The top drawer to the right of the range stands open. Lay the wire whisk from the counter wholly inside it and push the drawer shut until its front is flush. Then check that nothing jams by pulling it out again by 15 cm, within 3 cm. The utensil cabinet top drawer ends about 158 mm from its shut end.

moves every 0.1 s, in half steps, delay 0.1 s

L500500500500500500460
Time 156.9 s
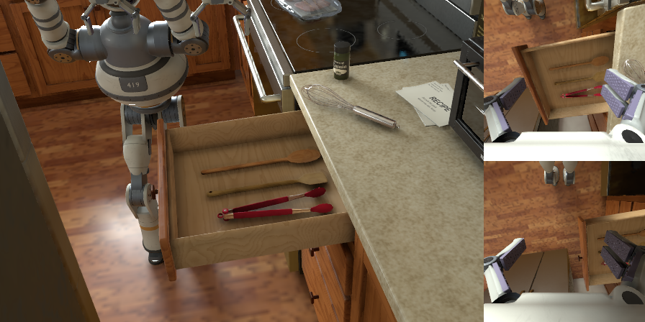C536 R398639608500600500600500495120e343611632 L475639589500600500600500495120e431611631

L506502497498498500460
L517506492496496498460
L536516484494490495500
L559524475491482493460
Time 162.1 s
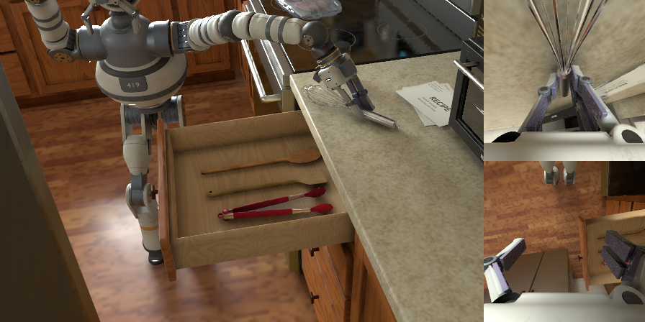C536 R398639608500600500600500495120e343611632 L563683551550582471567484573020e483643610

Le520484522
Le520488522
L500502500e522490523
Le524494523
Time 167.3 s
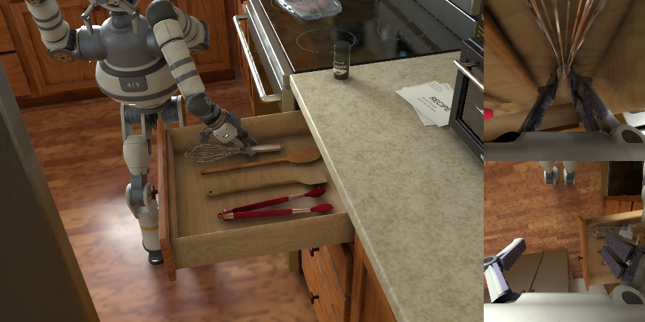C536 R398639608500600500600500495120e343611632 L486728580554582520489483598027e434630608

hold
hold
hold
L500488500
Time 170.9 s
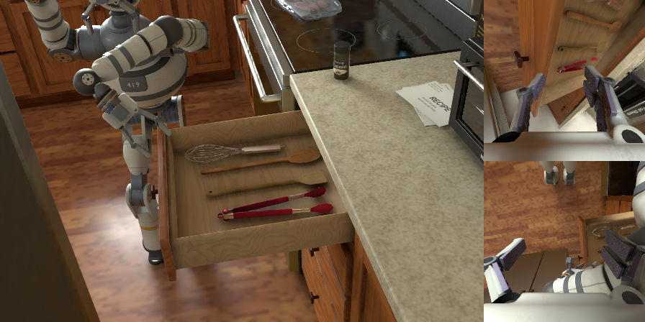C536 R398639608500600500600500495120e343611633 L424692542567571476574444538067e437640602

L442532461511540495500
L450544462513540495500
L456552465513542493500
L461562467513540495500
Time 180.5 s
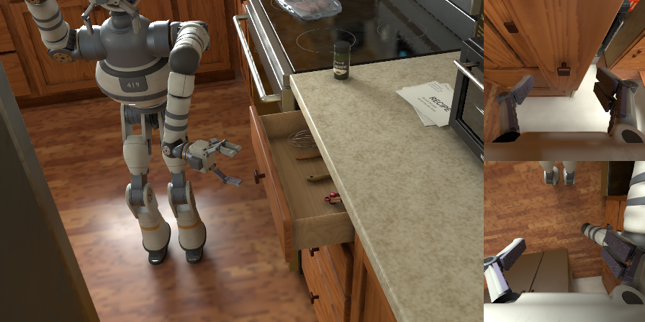C536 R398639608500600500600500495120e343611632 L477724551584500445500400500101e446659595

hold
hold
hold
hold
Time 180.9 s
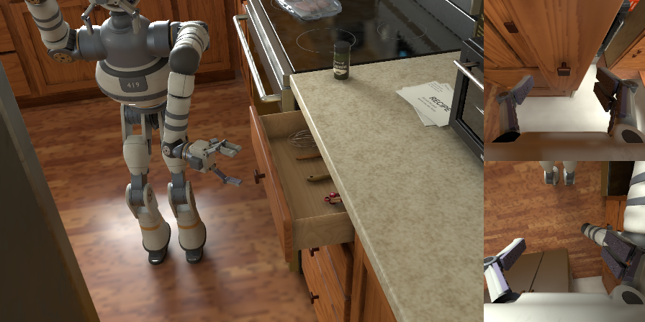C536 R398639608500600500600500495120e343611632 L477724551584500445500400500101e446659595

done
